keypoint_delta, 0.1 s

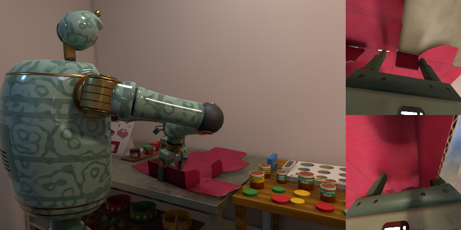R -26 398 1155, -16 97 21, -74 2 -67, 95. L 5 365 1301, 17 97 14, 72 -22 66, 89. Base. Camera 1273, 0 12 99, 100 4 0

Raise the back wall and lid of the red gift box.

R502507503498503499492496492 L493484493485514485488495490 B500500500
